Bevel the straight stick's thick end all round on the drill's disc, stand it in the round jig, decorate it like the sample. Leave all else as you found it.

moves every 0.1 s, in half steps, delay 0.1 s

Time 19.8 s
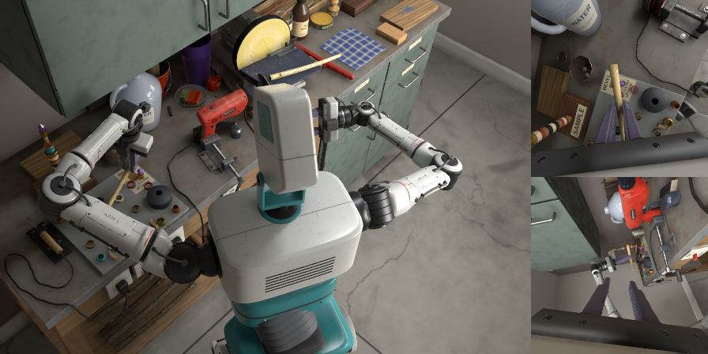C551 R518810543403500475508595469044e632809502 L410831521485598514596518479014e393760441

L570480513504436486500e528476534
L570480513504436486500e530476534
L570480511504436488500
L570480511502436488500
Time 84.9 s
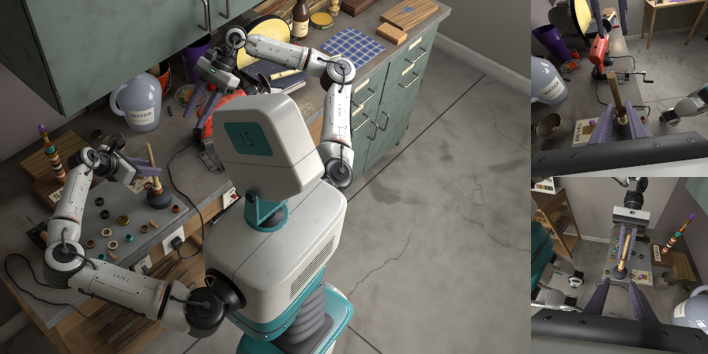C551 R456799537454574452428500569044e558767553 L429825513550570551572499430027e400771404

L502558498
L502540500500500502510
L500520500
hold
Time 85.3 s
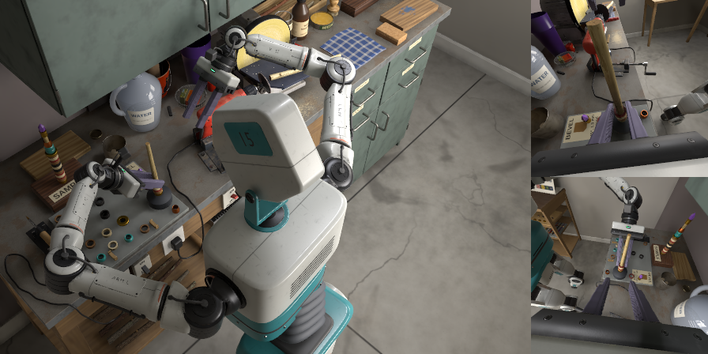C551 R456799537454575452428500569044e558767553 L429837513549571551572500430027e399777405

hold
L498498498
L488496488
L474496474
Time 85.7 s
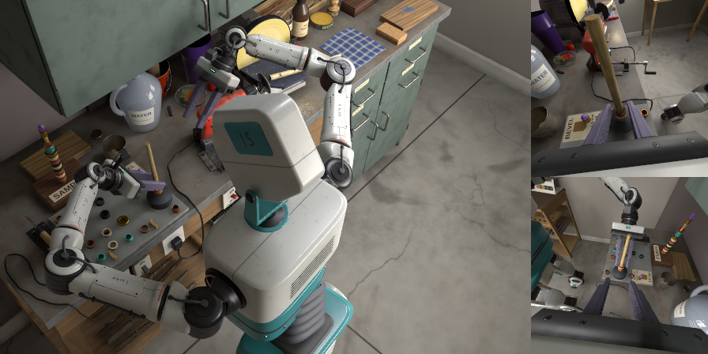C551 R456799537454574452428500569044e558767553 L428837512549571551572500430037e399778403

L462496456e492494458
L461502442
L471516430
L485536422
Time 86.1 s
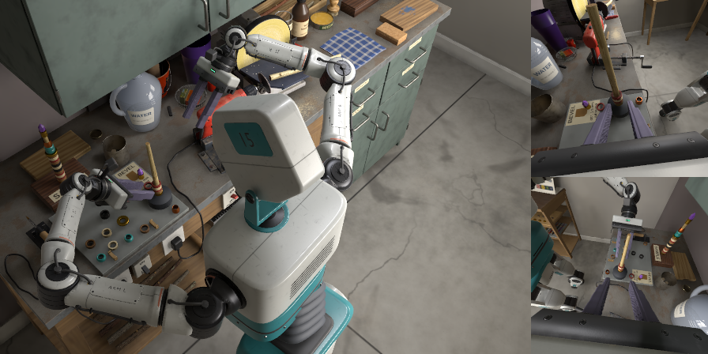C551 R456799537454574452428500569044e558768553 L421837502549571551572500431037e397777396

L495544426
L501540436
L501530452
L500520468
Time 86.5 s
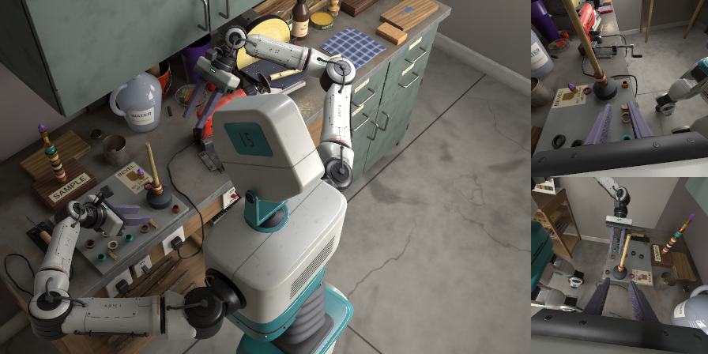C551 R456799537454574452428500569044e558768553 L420845487549571551572500431037e396781381

L500512484
L500506494
hold
hold
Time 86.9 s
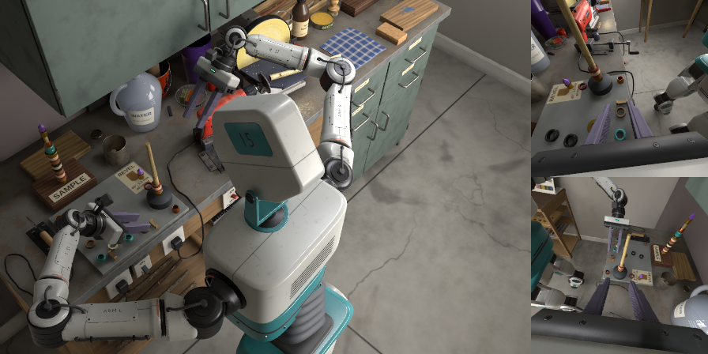C551 R456799537454574452428500569044e558768553 L420847484549571551572500431037e397783377

hold
L504516504
L508532508
L508538508
L506534506500500500463
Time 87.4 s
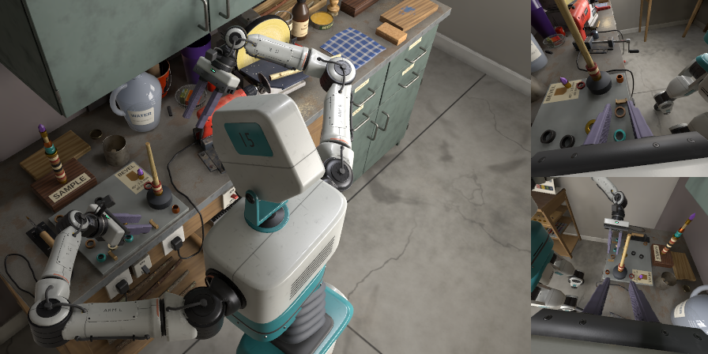C551 R456799537454575452428500569044e558768553 L421851485549571551572500430037e396784378

L504520504
hold
hold
L500496500e500492502
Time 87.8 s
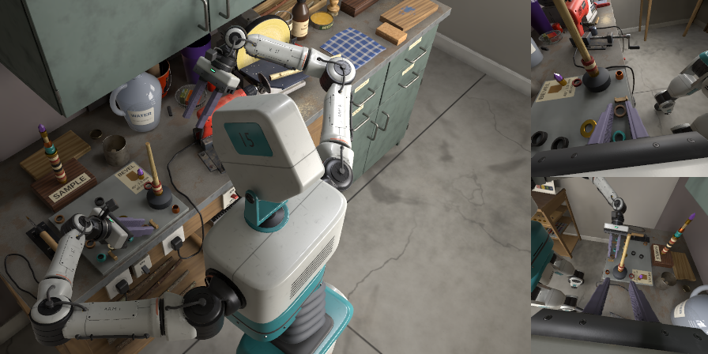C551 R456799537454575452428500569044e558768553 L422856485549571551572500430028e396787380

L500482500e500486502
L500462502e500482500
Re498508502 L502442506e502474498
L502424510e504462500
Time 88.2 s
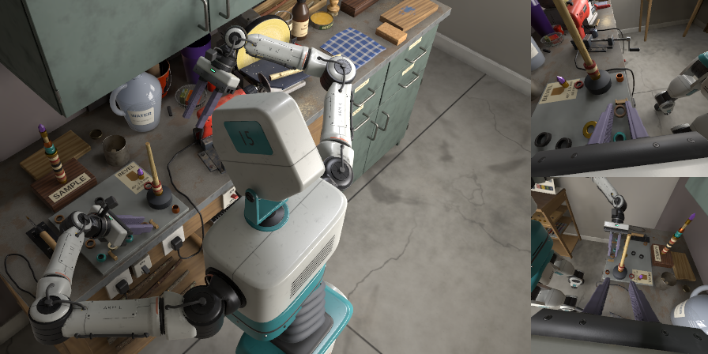C551 R456799537454575452428500569044e558767553 L422851486549571551572500430028e396784379

L504408514
L506394518
L506390518
L504388520
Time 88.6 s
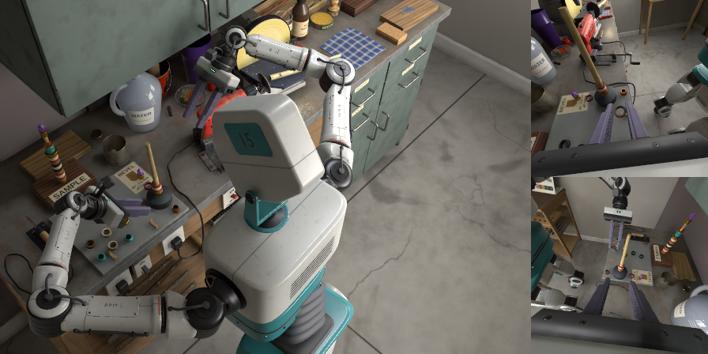C551 R456799537454574452428500569044e557769553 L423832489549571551572500430028e397775380

L504388520e510450520
L504390520e512450524
L506390520e514454526
L508396524e518454530
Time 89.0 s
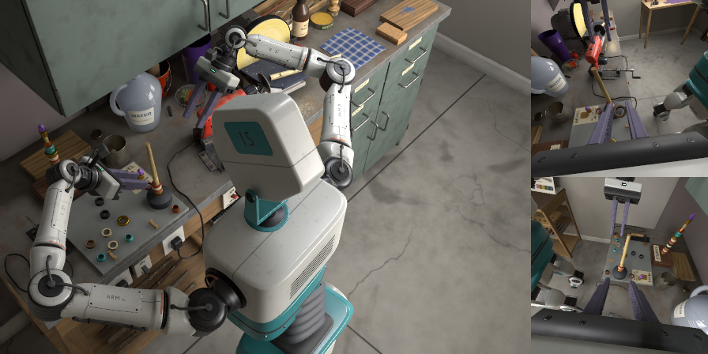C551 R456799537454574452428500569044e557768554 L424804493549571551572500430028e400762386

L510414538
L513440554
L515470566
L515494566
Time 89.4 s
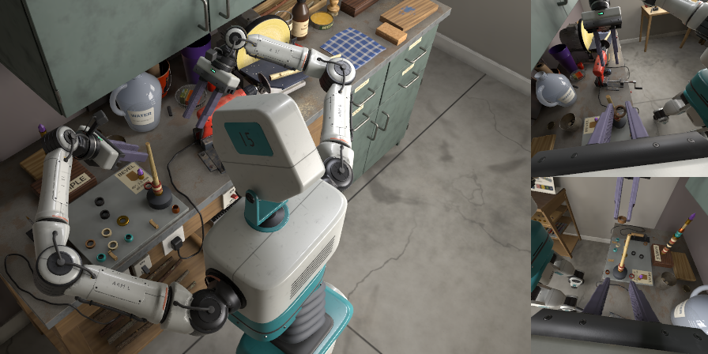C551 R456799537454575452428500569044e557768554 L426788501550571550572499430028e403756394

L513504554502500500500
L510504538
L504502518
hold
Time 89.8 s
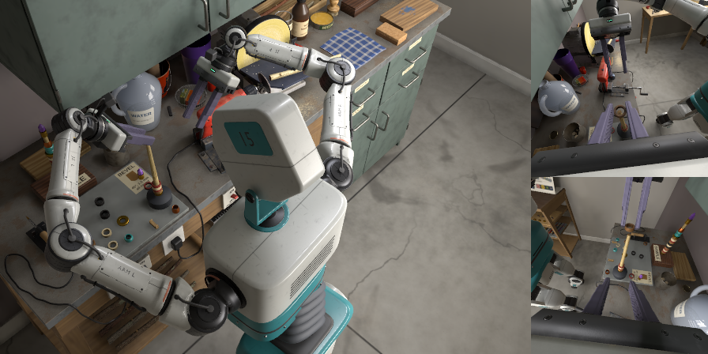C551 R456799537454575452428500569044e557768554 L429788513550571550571500430028e406756406

L500500500
hold
L500502500
L500516500
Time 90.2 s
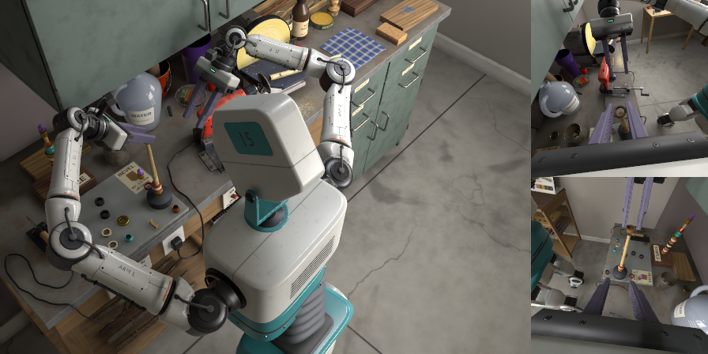C551 R456799537454574452428500569044e557768554 L429788513550571551572500430028e406756406

L500534500
L500548500
L498560500
L498578500e488526494
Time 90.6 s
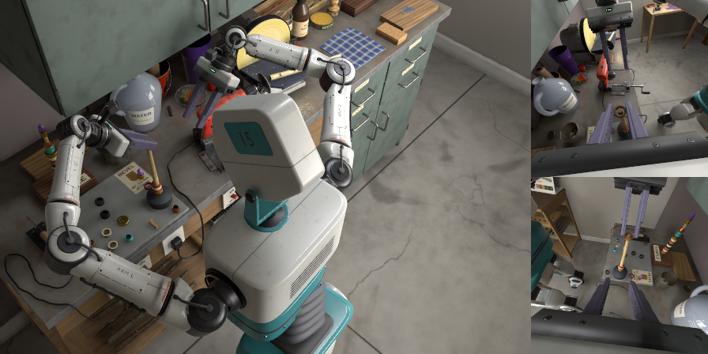C551 R456799537454574452428500569044e557768554 L429798513550571551571500430028e404761405

L500596500
L502608498
L502610498
L502596498
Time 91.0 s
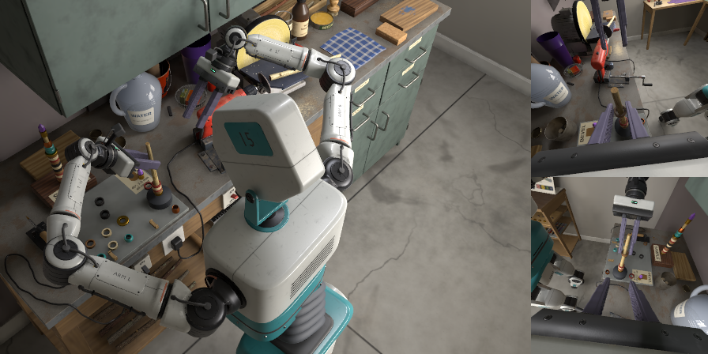C551 R456799537454574452428500569044e557768554 L429821513550570551571500430028e401770404

L502578500
L500556500e498516504
L500540498498500500510e500508506
L500520500e500506502
